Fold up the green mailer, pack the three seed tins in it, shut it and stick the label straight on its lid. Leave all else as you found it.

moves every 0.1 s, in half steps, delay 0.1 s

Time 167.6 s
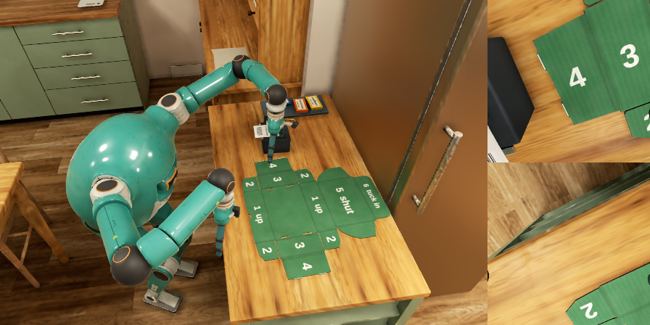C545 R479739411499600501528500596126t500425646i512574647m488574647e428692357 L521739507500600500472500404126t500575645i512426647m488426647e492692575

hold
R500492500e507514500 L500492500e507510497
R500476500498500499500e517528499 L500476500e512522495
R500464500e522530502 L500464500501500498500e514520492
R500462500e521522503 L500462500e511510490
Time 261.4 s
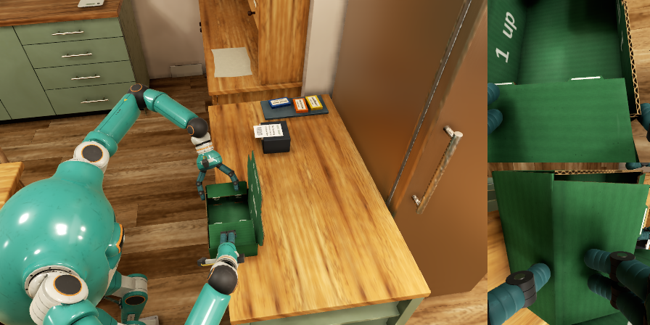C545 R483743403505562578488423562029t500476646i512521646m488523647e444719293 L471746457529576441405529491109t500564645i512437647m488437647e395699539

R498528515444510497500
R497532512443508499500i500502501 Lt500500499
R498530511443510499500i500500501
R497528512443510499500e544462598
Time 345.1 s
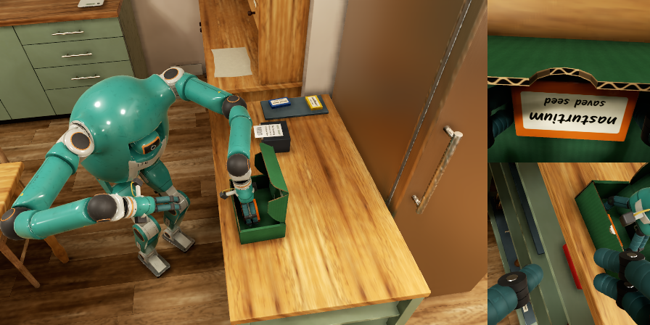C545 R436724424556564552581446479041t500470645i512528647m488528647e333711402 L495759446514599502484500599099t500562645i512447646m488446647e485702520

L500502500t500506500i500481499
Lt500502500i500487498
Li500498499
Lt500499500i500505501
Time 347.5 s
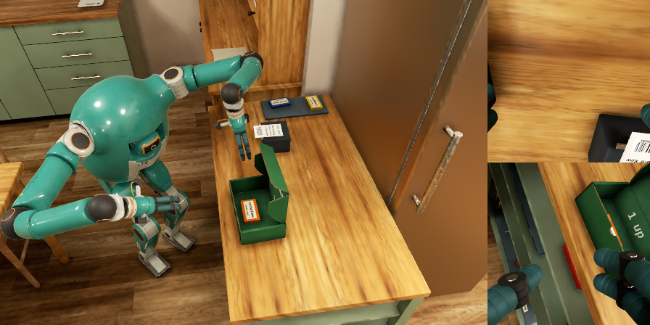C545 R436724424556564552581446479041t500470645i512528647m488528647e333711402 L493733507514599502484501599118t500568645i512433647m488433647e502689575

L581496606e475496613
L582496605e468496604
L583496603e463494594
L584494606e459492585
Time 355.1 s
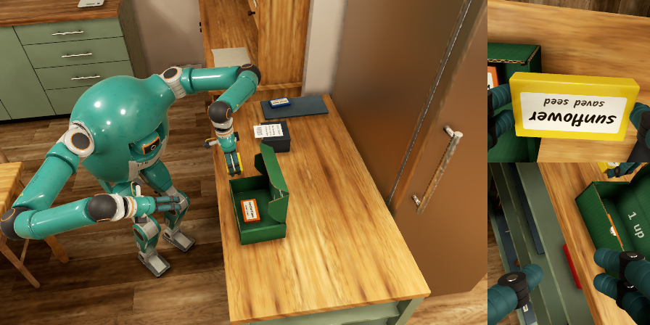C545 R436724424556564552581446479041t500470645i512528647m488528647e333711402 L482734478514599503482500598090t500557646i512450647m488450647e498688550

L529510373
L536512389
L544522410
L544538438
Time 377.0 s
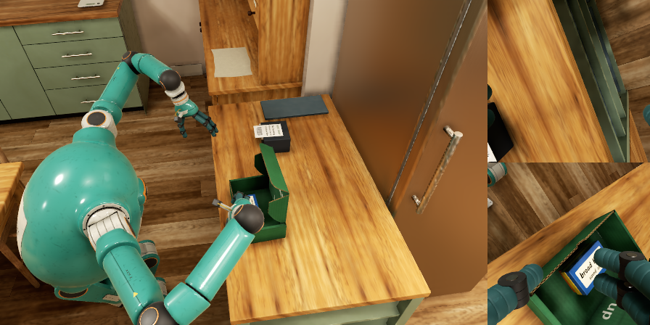C545 R485722417479572566544446572041t500470645i512528647m488528647e448698325 L450727516533594489411535530126t500573644i512428646m488428646e383686579

Lt500520485i500479486m500479486
hold
Li500495496m500495496
hold
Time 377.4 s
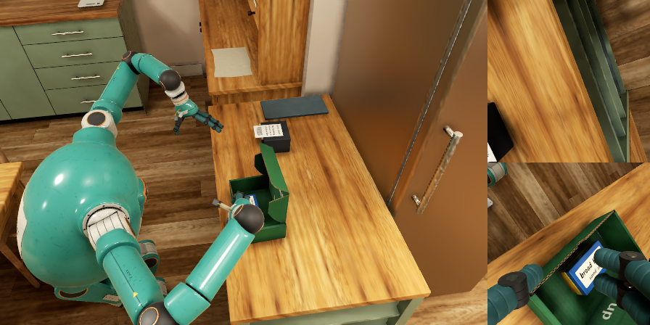C545 R485722417479572566544446572041t500470645i512528647m488528647e448698325 L450727516533594489411535530126t500600627i512400630m488400630e383686579

R501500498t500497500i500503500m500503500 L503500499497500501500
R519490479500510519500t500489500i500511500m500512500e505502503 L531510483479496508500m500499499
R544480454499522544500t500485500i500516500m500516500e519510511 L565522464453490516500
R559476440501526557500i500513500e529518517 L589530453440486523500
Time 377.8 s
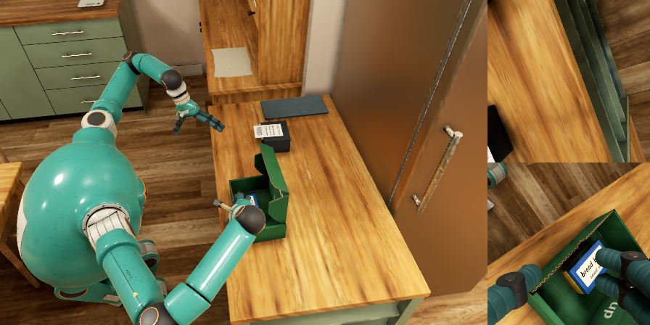C545 R487721415477571567549449571047t500467645i512531647m488531647e449698325 L452728514531594483410534527126t500601626i512398629m488399630e385688579

R559476440502526559500 L592530450437486523500
R556478449500528558500 L590528451437486521500
R555480463500528558500 L589528453437486521500
R554484479500526558500 L589532453437486521500e557578471
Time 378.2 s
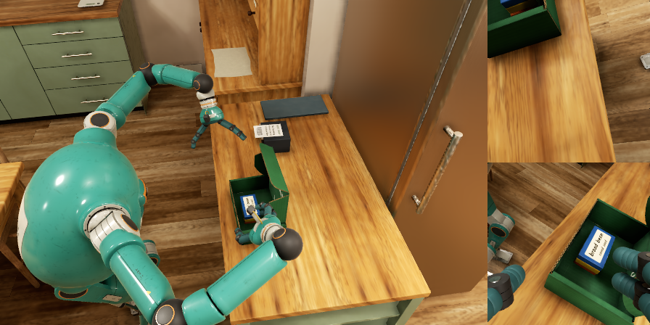C545 R499716403463557573578477558071t500456645i512543647m488544647e456703329 L471734503519581445403525504126t500601626i512398629m488399630e398701576

R553486497500526558500 L587534452438484519500e554582464
R552488510500528558500 L580538448443486517500e551584458
R551492516501528557500 L566548444454490515500
R552490519501528557500 L547554437472492509500
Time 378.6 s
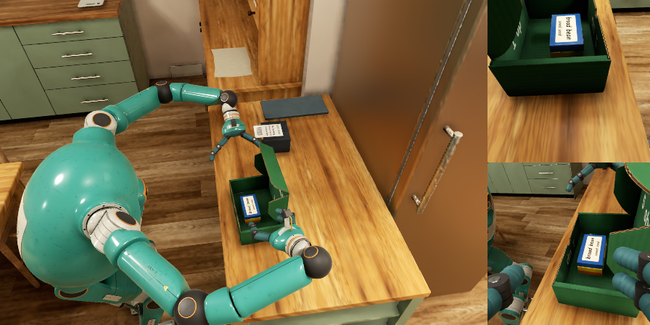C545 R510713402457539581590515541071t500455645i512544647m488544647e465709338 L489741491515552416401506486126t500601626i512398629m488399630e411718568

R551490521500528558500 L527564430488496505500
R551490521500528558500e523528535 L513548438
R551490521501528557500e525536536 L508524451
R551490521502528559500e518534532 L507510457
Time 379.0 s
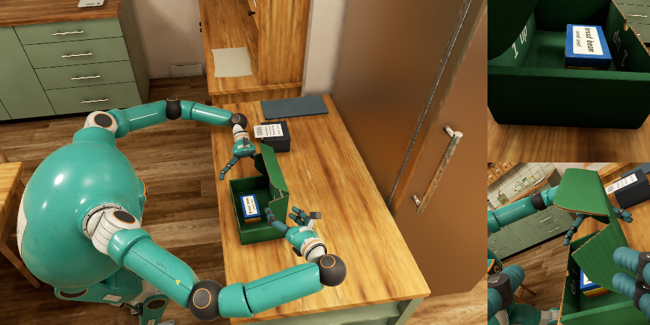C545 R522710407461520590581553523072t500455645i512544647m488544647e471714346 L497752477515540410401499483126t500601626i512398629m488399630e418730559

R549490520500526558500e512526526 L507508460
R532494512501518538500e506518513 L504504474
R511498504501508514500e501510503 L501502491
R502498501
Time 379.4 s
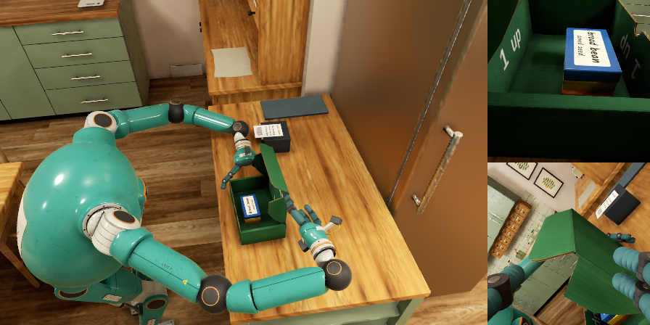C545 R531709411472507596558581511072t500455645i512544647m488544647e475720352 L498754469516541410402500483126t500601626i512398629m488399630e421731555

hold
hold
hold
R496500519 Lt500493507i500508505m500508505
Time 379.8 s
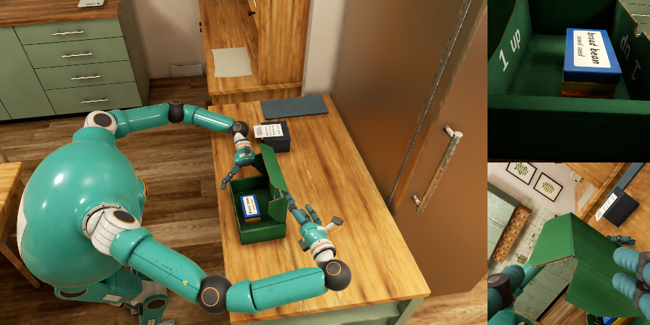C545 R532708411473507596557581510072t500455645i512544647m488544647e474720352 L498754469516541410402500483126t500601626i512398629m488399630e421731555

R492500537 Lt500488511i500513509m500513509
R491500546e502524508 Lt500488510i500513508m500513508
R492500544e505524512 Lt500487510i500511507m500511507
R493502543 Lt500499500i500496497m500510506
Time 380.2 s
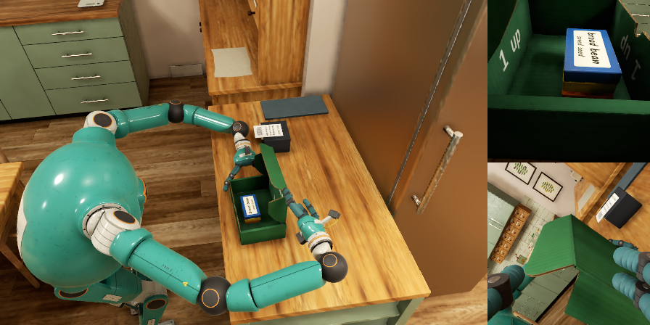C545 R530708417473507596557581511072t500455645i512544647m488544647e474723353 L498754469516541410402500483126t500592634i512408635m488410637e421731555

R492500544 Lt500501499m500512508
R492500544 Lt500494504i500506504m500502501
R489502542500498500500 Lt500492505i500509505m500502500
R471512534494494506500
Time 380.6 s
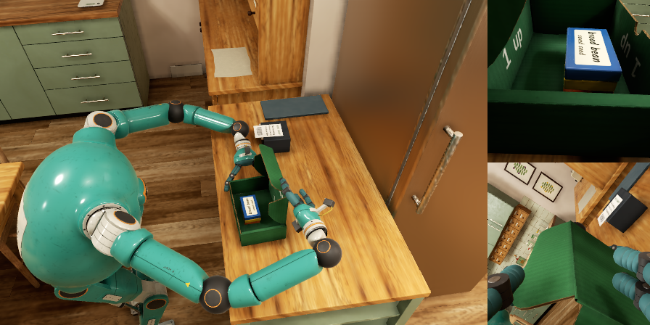C545 R529708427473507596557581510072t500455645i512544647m488544647e475726355 L498754469516541410402500483126t500591636i512406634m488418642e421731555

R449522523489488507500e488504481 Lt500493504i500506503m500505502
R436520518487480487500e489492479 Lm500506503
R433512518486474461500 Lt500493504m500507504
R436512522481472449500 L500502500t500492504i500505503m500507504
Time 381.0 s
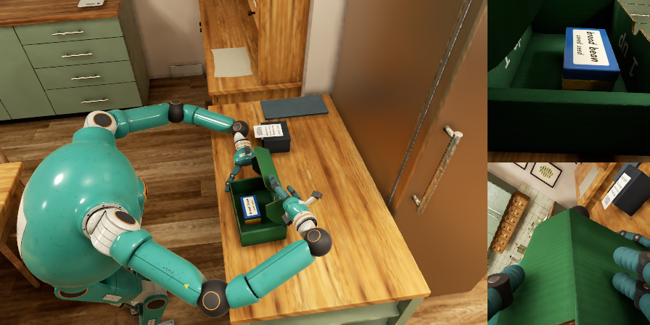C545 R519712433465513593558581510072t500455645i512544647m488544647e473727352 L498754469516541410401500483126t500587638i512413638m488418641e421731555

R438514526478470447500 Lm500508504
R440520530472472449500m500498500 Lt500491505i500505503m500509504
R443524534469474451500m500497500
R445528535466478452500 Lt500489506i500505503m500511504
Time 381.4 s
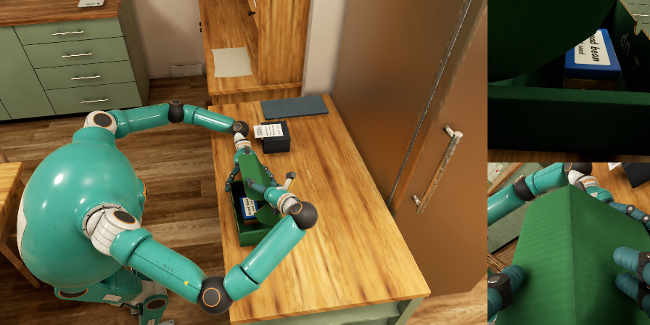C545 R505715438457543579582555514073t500455645i512544647m488546647e475721353 L498754469515541410401500483126t500587638i512415639m488418642e421731555

R446532536463480452500m500496500
R448536537461484451500m500495500 Lt500488506i500506503m500512504
R455538533464488455500 Lt500487506i500507503
R472524520479492473500m500495500 Lt500486507m500513505
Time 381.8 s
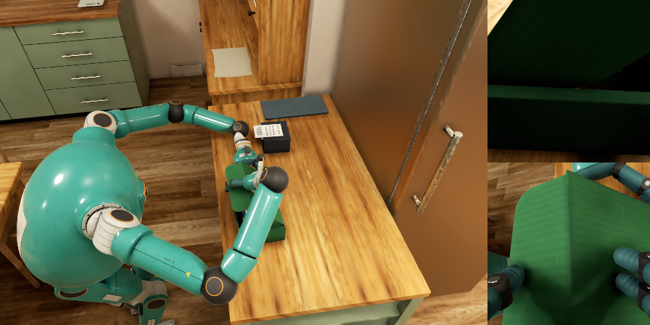C545 R494723445469576557595526517073t500455645i512544647m488546646e477715356 L498754469515541410401500483126t500587638i512415640m488420642e421731555

Rm500495500
R497502501500500500500m500494500 Lt500485507i500507504m500515506
hold
Lt500483508i500509504m500517506
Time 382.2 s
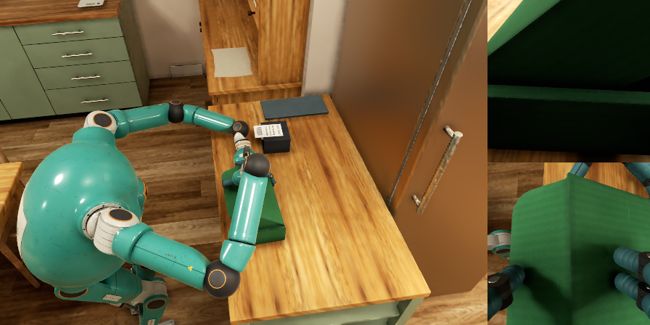C545 R490726447478585548597515518072t500455645i512544647m488546646e479713358 L498754469515541410401500483126t500587638i512416640m488420642e421731555

R500502500500500500500m500494500
R500512500497500489500 Lt500482508i500510504m500519507
R497520501493502477500m500494500
R502522501493502473500 Lt500480508i500509504m500521507
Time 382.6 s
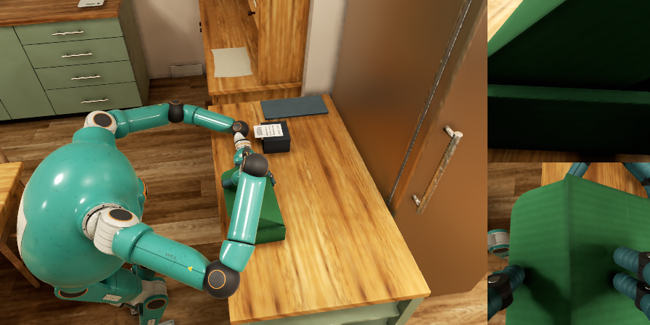C545 R490727447481586547598511518071t500455645i512544647m488543646e478712358 L498754469515541410401500483126t500586638i512417640m488420642e421731555

R508520502493502477500
R512518503492500482500m500499501 Lt500479509i500510505m500523508
R514516504489500487500m500500501
R519516504487502490500t500502501m500502501
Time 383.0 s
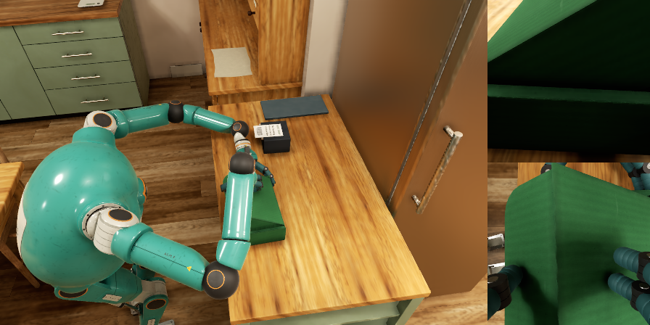C545 R491731448497590543598495517071t500454645i512544647m488540646e478712358 L498754469516541410401500483126t500585638i512417640m488420642e421731555

R520516505487502495500m500503500
R522516506487502499500 Lm500525508
R520514505487502499500t500504500m500503499
R514510504491500499500t500506500
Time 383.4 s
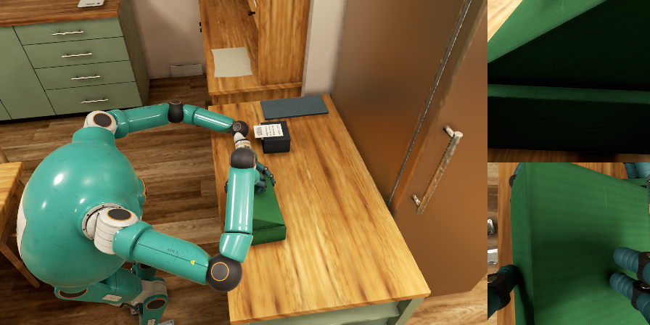C545 R495734448501594533598493517074t500452646i512544647m488542647e481711363 L498754469516541410402500483126t500585639i512417640m488420642e421731555

hold
Rt500507500 Lt500481508m500526508
Rt500507500
R502502501499500497500t500508500
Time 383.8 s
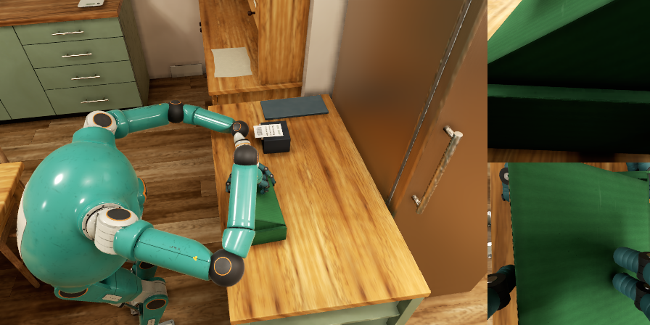C545 R496735449501596529598494517075t500452646i512544647m488544646e482711365 L498754469516541410402500482126t500585639i512417640m488420642e421731555

R500508500494500490500
R497516498491500483500
R495516497493500484500t500507500 Li500509504m500527508
R492514498497502489500t500507500
